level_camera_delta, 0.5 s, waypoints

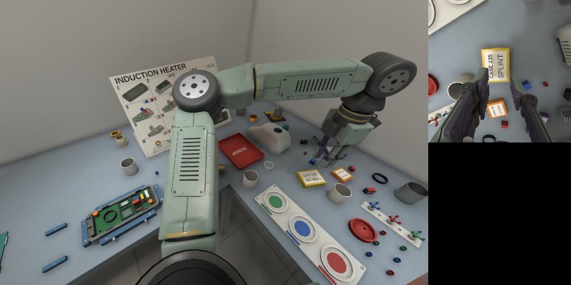R 324 364 319, 0 100 0, -11 0 99, 30. Base. Camera 468, 0 68 73, 100 0 0

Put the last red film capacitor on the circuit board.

R660523533500512499500 B500500500
